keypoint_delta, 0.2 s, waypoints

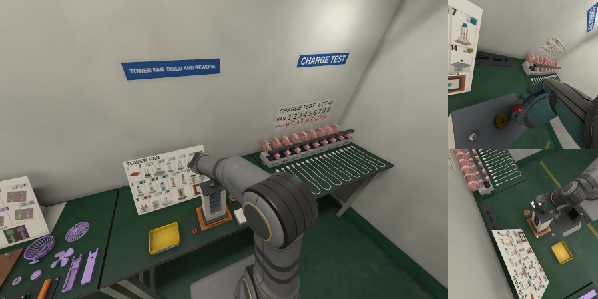R -20 523 457, 0 100 -1, 64 1 77, 13, tips 13 26 104, 20 51 105, 5 52 105. Base. Camera 776, 0 60 80, 100 0 0

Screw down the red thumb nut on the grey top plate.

R500499499505501521500500482t499512496i499494498m500493497 B500500500
